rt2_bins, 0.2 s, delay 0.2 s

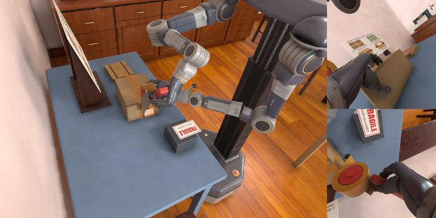R 508 1 264, 72 -51 -47, 1 68 -73, 15, tips 19 24 128, 23 59 126, 7 49 121, -8 32 106, -21 32 95. L 396 -208 97, 43 -56 -70, -41 57 -71, 80, tips 15 1 124, 23 -94 126, 6 -94 125, -9 -40 66, -22 -40 59. Base. Camera 772 525 825, -36 -60 -72, -89 45 7

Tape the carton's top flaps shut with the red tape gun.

0 128 128 128 128 128 128 254 128 128 128 128 128 128 128 128 128 128 128 128 128 128 128 128 128 128 128 128 128 42 128 128 128 128 128 128 128 128 128 129 127 129 128 128 128 128 128 128
